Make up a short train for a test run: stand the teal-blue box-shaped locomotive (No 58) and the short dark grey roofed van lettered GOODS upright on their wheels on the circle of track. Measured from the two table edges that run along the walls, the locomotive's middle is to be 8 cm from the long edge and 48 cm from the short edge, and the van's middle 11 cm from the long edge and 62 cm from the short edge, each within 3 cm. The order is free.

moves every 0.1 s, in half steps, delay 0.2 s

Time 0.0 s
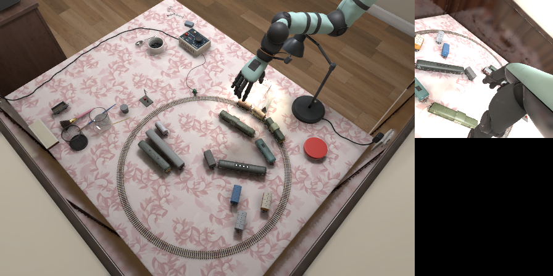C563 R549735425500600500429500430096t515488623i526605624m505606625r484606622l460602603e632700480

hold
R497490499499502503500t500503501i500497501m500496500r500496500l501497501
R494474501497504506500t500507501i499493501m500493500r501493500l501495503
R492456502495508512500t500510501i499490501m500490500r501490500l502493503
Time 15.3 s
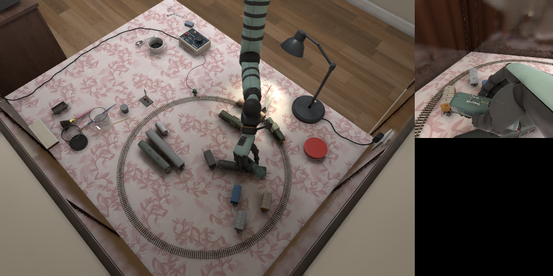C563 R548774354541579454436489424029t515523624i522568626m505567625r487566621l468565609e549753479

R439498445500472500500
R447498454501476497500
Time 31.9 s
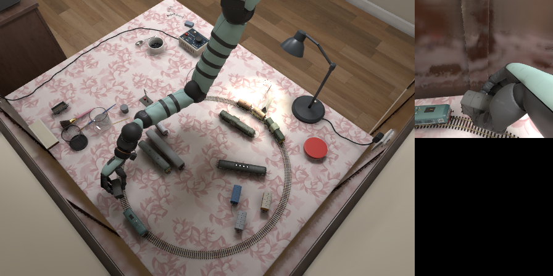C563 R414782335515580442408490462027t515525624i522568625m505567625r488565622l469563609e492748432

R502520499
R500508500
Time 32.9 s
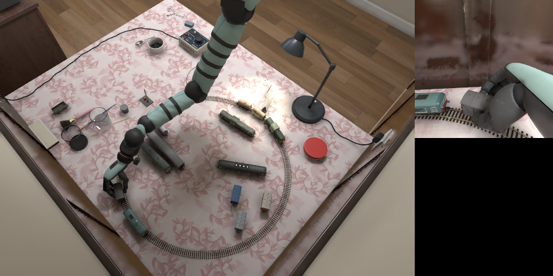C563 R414789335511580441410483461027t515525624i522568625m505567625r488565622l469563609e494749432

R504504502
R503502501499500503500
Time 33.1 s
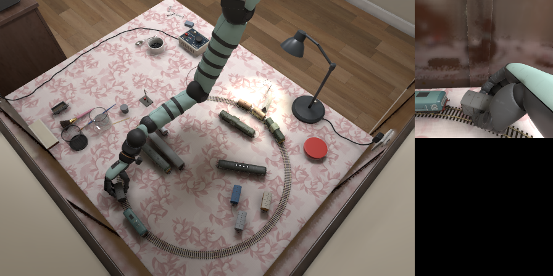C563 R415790335509580440410480461027t515525624i522568625m505567625r488565622l469563609e495750433

R503502501
R504502500
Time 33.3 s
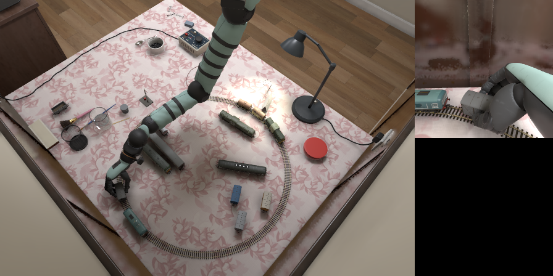C563 R415790335508580440410479461027t515525624i522568625m505567625r488565622l469563609e496750433

hold
hold
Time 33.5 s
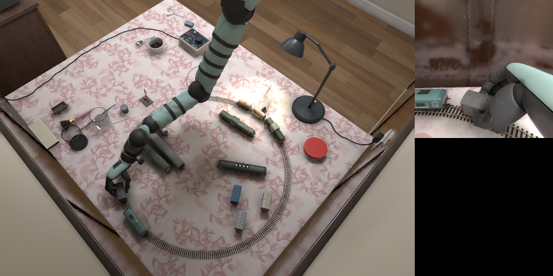C563 R416790335507579440410479461027t515525624i522568625m505567625r488565622l469563609e496750434

R498500501501500495500
R496500500504500491500
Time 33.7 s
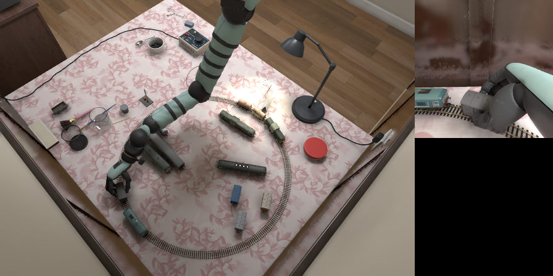C563 R416790335507579440410479461027t515525624i522568625m505567625r488565622l469563609e496750434

R495500499505500488500
R496502498503500489500
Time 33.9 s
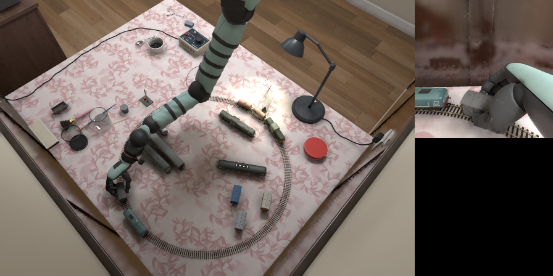C563 R416790335509580440410481461027t515525624i522568625m505567625r488565622l469563609e495749433

R495500499503500494500
R497500499502500496500
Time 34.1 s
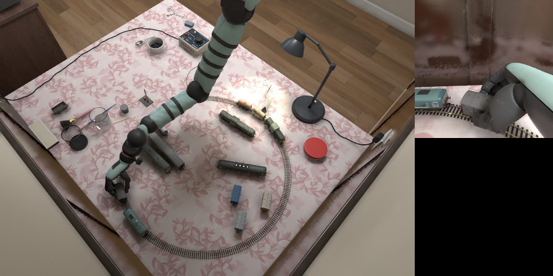C563 R415791335513580442409486461027t515525624i522568625m505567625r488565622l469563609e493748432

R499500498501500497500
hold
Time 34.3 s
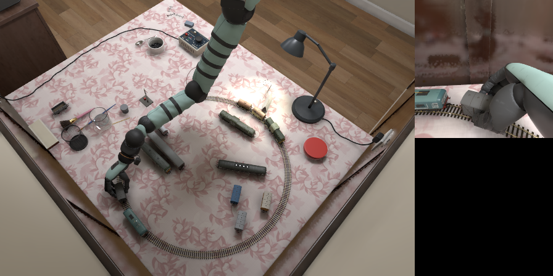C563 R415791335514581443409488460027t515525624i522568625m505567625r488565622l469563609e492748432

hold
Rt500511498i500494499
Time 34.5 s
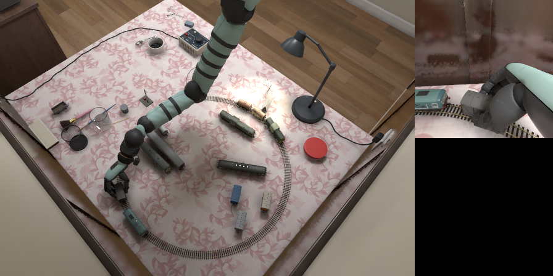C563 R415791335515581443409489460027t515525624i522568625m505567625r488565622l469563609e492748431

Rt500504500i500498500m500499500r500499500
Rt500499500i500501500m500501500r500501500
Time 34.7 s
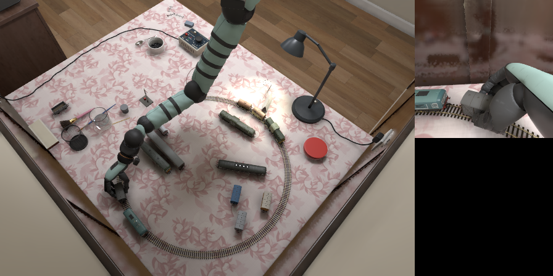C563 R415791335515581443409489460027t515525624i522568625m505567625r488565622l469563609e492748431

Rl500501500
Ri500501500m500501500r500501500l500502500
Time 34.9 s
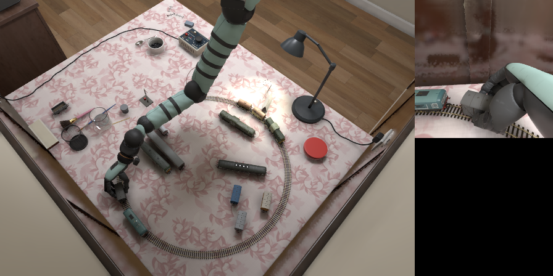C563 R415791335515581443409489460028t515524625i522568626m505567625r488566622l469563609e492748431

Rt500500499i500501500m500501500r500501500
Rt500497500i500503500m500503500r500503500l499504500
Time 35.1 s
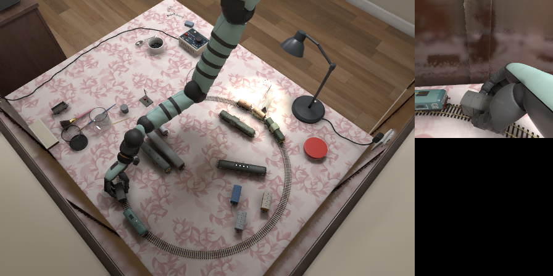C563 R415791335515581443409489460030t515523625i522569625m505568625r487567622l468564609e492748431

Rt500493500i501506500m500507500r499508500l498508500
Rt500491500i501509500m500510500r499513500l497512500
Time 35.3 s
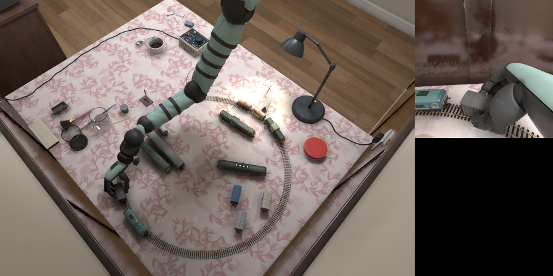C563 R415791335515581443409489460031t515523624i523570626m505569625r487567622l468565609e492748431

Rt500490500i501511500m500511500r499513499l497515500
Rt500489500i501511500m500512500r499512499l498511500
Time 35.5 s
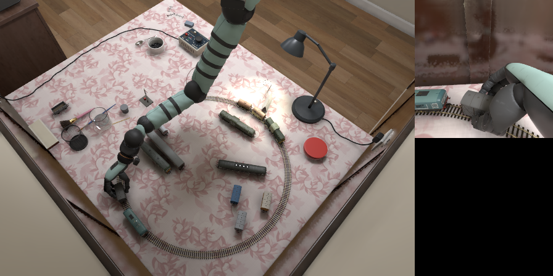C563 R415791335515581443409489460039t515519624i523574626m505573625r487572622l467570609e492748431

Rt500490500i501510500m500511500r499510500l498509500
Rt500493500
